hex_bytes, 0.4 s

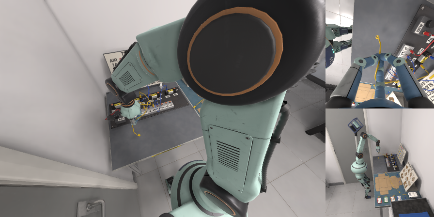R -148 502 296, 0 100 0, -14 0 99, 0, tips 0 -5 147, 6 4 148, -4 4 146. Base. Head -20 53. Camera 709, 0 80 60, 100 0 0

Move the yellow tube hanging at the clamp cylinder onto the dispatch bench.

8008008008008008009B8800800800800800800800800800800800800800800
